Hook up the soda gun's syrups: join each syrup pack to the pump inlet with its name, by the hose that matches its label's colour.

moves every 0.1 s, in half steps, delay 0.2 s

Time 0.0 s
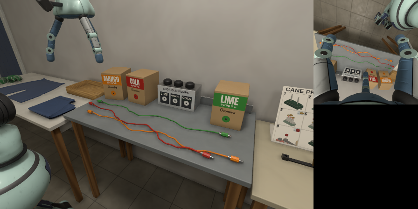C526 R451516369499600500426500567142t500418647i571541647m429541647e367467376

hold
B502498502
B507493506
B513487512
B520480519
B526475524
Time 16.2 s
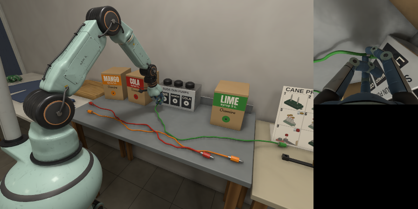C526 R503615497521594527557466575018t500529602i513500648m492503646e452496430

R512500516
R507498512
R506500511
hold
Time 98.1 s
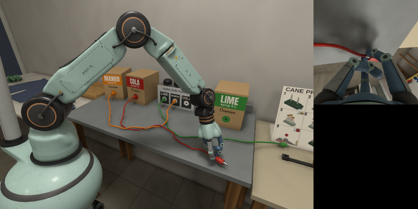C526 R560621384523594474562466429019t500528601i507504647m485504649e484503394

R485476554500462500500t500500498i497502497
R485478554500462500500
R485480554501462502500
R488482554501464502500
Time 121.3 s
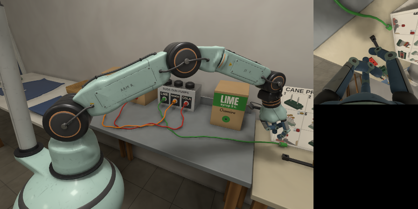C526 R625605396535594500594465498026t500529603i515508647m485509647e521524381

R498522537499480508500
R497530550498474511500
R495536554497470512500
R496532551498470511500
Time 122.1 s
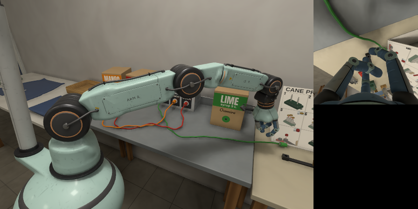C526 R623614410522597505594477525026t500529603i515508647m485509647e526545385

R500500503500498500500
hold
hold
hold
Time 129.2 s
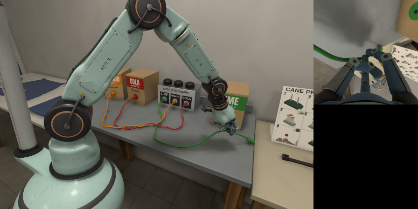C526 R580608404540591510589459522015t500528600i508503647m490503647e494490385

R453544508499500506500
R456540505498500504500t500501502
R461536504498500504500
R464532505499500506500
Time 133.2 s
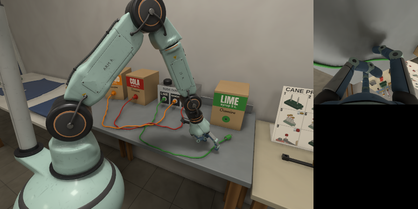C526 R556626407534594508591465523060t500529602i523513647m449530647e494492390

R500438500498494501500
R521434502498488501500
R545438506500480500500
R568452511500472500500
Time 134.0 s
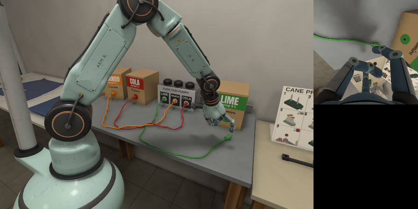C526 R571605410530594516583466545060t500529602i523513647m448530646e490486385

R532504506500486500500
R515504504
R508504501502498499500
hold
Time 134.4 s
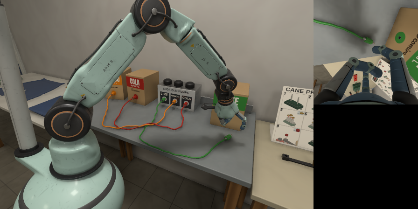C526 R582606412527594520575466557060t500528602i523513647m448530646e498493384

hold
hold
hold
hold
Ri492495500m510494500
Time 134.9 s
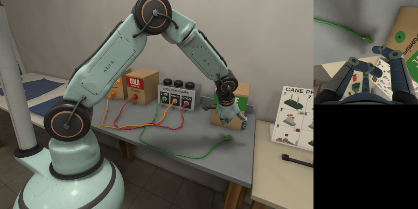C526 R582606412527594521575466557060t500529602i523513647m448530646e499494384

Rm514492501
Rm511494502
Rm509495502
Rm510494502
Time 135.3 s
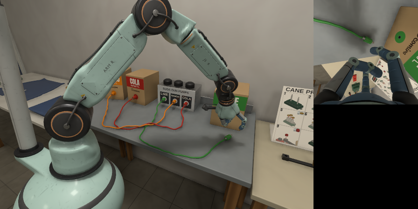C526 R582606412527594521575466557051t500529602i518510647m456526647e499494384

Rm511494500
Rm512493499
Rm512493499
Rm511493499
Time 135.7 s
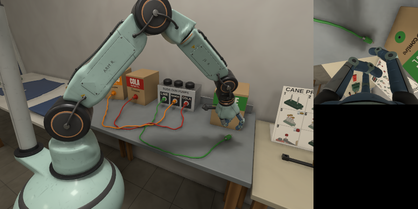C526 R582606412527594521575466557038t500529602i515508647m469518649e499494384

Rm510494498
hold
Rm504498499
R501502502
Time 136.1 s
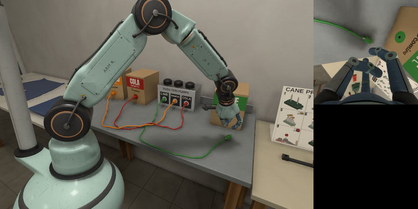C526 R582606412527594521575466557028t500529602i515508647m482510647e499494384

R498516501
R494534502500502500500
R491556504500504500500
R489572506500506500500
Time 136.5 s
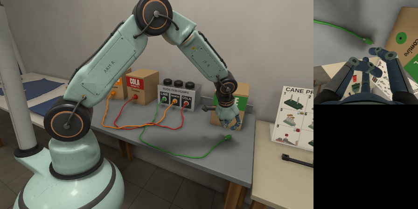C526 R582608412527594521575466557026t500528602i515508647m485509647e499494384

R491570504
R495558504499504498500
R501538504
R505520506500500500500
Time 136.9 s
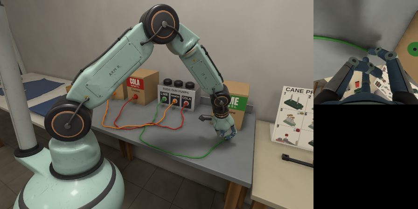C526 R580623414528594520577466554026t500529602i515508647m485509647e504500387

R508508504
R507502502
hold
hold
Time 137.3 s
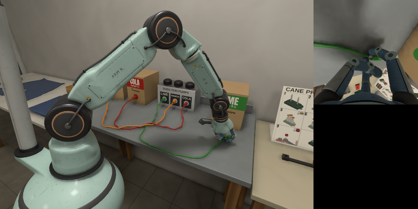C526 R581627415528594520577466554026t500529602i515508647m485509647e507504388

hold
Ri493497500m507496500
hold
hold
Ri494497499m506497499
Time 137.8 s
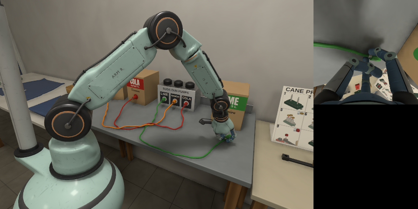C526 R582627415528594520577466554025t500529602i514508647m486508647e507504388

Ri492495497m509496497
Ri489494496m511495496
R500502500i487493494m513495494
Rt500500498i485493492m515495492
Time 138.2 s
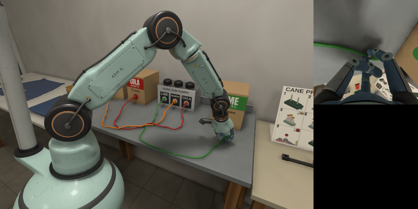C526 R582626415528594520577465554019t500528602i511506648m489505648e507504388

Ri485495492m515497492
Ri485497492m516499492
hold
hold
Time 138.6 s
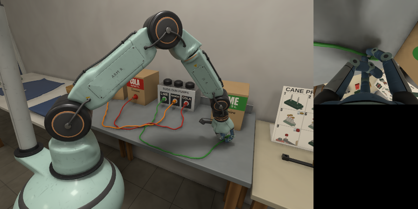C526 R582626415528594520577465554018t500529601i511503648m489503648e507504388

R500492500
R501478502500498500500
R506456501500492500500
R509438498500484500500
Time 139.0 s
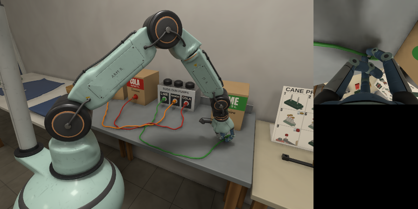C526 R582625415528594520577466554018t500529600i511504647m489503647e507504388

R513434498500476500500
R517438500500470500500
R519448498498468501500
R519458498498468501500
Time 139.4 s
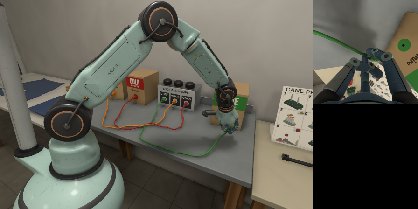C526 R583614415526594523570465562018t500528600i511504647m489503647e503499386

R519470498500468500500
R517482500500470500500
R513492500500478500500
R507498500500486500500
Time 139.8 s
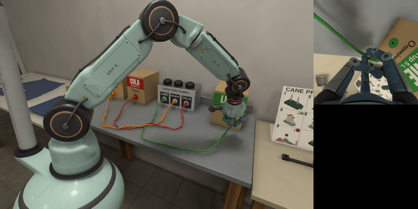C526 R587604414519594528551466579018t500529600i511504647m489503647e504498383

hold
R503500500
hold
R500500500
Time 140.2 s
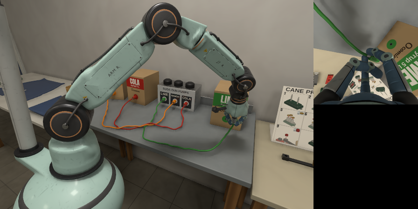C526 R589603414516594530544466583018t500528600i511504647m489503647e506500382

R500500500500498500500
hold
hold
R495508506
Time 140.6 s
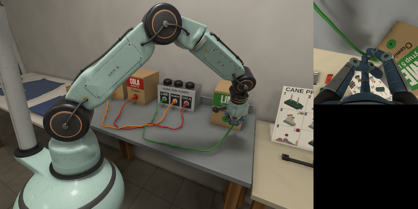C526 R589603414516594530543466583018t500529600i511504647m489503647e506500382

R489516516
R483530528
R479540536500498500500
R480542537
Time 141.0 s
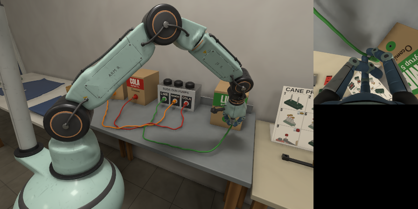C526 R588606417516594530543466583018t500529600i511504647m489503647e506500383

R485536534500498500500
R491524524
R496514515
R498506507
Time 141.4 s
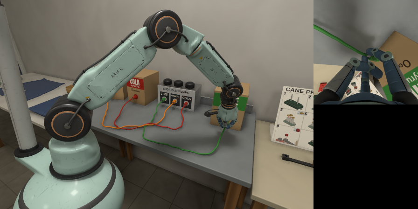C526 R584614424515594530542466584018t500528600i511504647m489503647e507503387

hold
hold
hold
R502502506
R504502515
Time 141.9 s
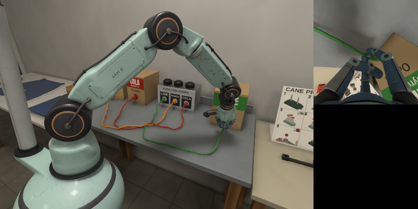C526 R583616426515594530542466584018t500529600i511504647m489503647e507504389

R506502521
R508500524
R507500520
R509496516
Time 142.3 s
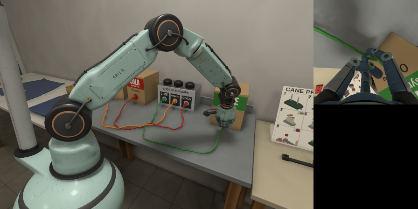C526 R584616428515594530542466584018t500528600i511504647m489503647e508506390

R510494513
R512494513
R511496514
R510496517
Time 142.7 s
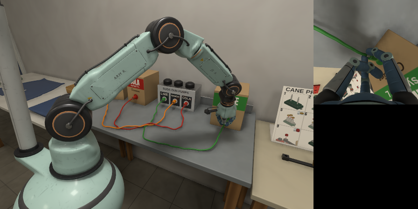C526 R586615432515594530542466584017t500529600i511502647m490502647e508508391

hold
R503498508
hold
hold
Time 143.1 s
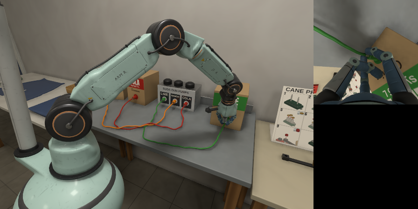C526 R588615434515594530542466584017t500528600i511500646m490500646e509509392

R504500509t500500501i497507501m503508501
R508500514i495512501m504513501
R510500517i492517500m506518500
R510500520502498499500t500500501
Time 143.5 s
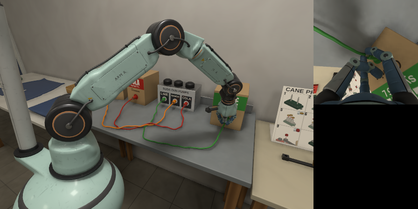C526 R588614435515594530542466584018t500528601i512500647m489500646e509509392

R511500524m506518500
R511498524502500499500t500500501i489515498m508517500
hold
R510498520
